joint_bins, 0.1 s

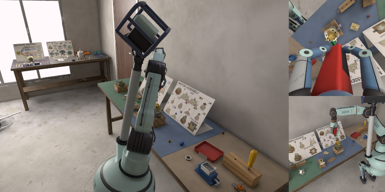R joints -77 28 63 -12 87 31, 159 539 315, 2 -1 -100, 69 72 1, 40, tips 0 -28 146, 21 13 144, -26 16 146. Torso joints 166. Base. Camera -126 -756 865, 13 89 -43, 99 -14 1

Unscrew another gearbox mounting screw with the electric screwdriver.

128 129 130 127 127 129 43 128 128 128 128 128 128 128 128 128 128 128 128 128
